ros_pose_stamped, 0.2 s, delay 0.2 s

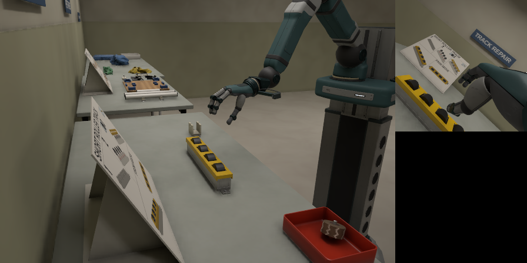R 721 -78 1029, 57 -6 -82, 81 -15 57, 59, tips 16 10 124, 21 84 125, 4 83 125. Camera 1432 643 1321, -61 -72 -33, -77 64 1
pose: {position: {x: 0.7212, y: -0.0777, z: 1.0289}, orientation: {x: 0.727, y: 0.616, z: 0.209, w: 0.217}}
gripper: {position: 0.0588}
thumb: {thumb_x: 0.0156, thumb_y: 0.0097, thumb_z: 0.1244}
index: {index_x: 0.0213, index_y: 0.0838, index_z: 0.1253}
middle: {middle_x: 0.0037, middle_y: 0.0832, middle_z: 0.1252}

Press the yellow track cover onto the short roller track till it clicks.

pose: {position: {x: 0.7125, y: -0.0765, z: 1.0381}, orientation: {x: 0.710, y: 0.615, z: 0.227, w: 0.257}}
gripper: {position: 0.0587}
thumb: {thumb_x: 0.0156, thumb_y: 0.0095, thumb_z: 0.1244}
index: {index_x: 0.0212, index_y: 0.0846, index_z: 0.1253}
middle: {middle_x: 0.0037, middle_y: 0.0831, middle_z: 0.1252}
